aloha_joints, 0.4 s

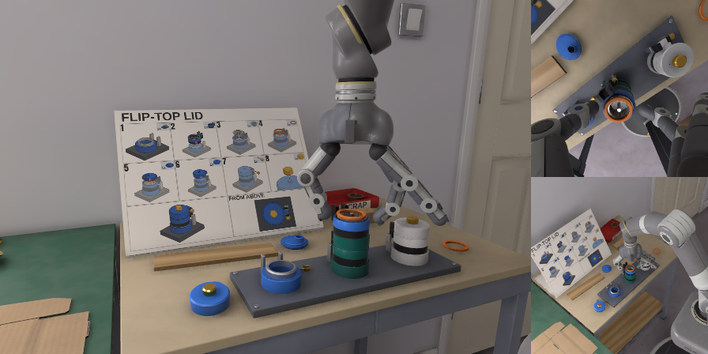R joints -25 26 -42 117 8 54 95, 512 -91 114, -2 -2 -100, -76 -65 3, 65, tips 0 -46 171, 30 123 158, 0 42 172, -30 124 157. Torso joints 658. Base. Camera 93 319 303, 84 -50 -22, -51 -86 0
[-0.442, 0.451, -0.738, 2.048, 0.141, 0.937, 1.659, 0.43, 0.000, -0.046, 0.171, 0.030, 0.123, 0.158, 0.000, 0.042, 0.172, -0.030, 0.124, 0.157, 0.658, 0.000, 0.000, 0.000]

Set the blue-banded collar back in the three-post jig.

[-0.423, 0.459, -0.722, 2.062, 0.184, 0.900, 1.648, 0.42, 0.000, -0.044, 0.170, 0.030, 0.125, 0.156, 0.000, 0.042, 0.172, -0.030, 0.124, 0.157, 0.658, 0.000, 0.000, 0.000]
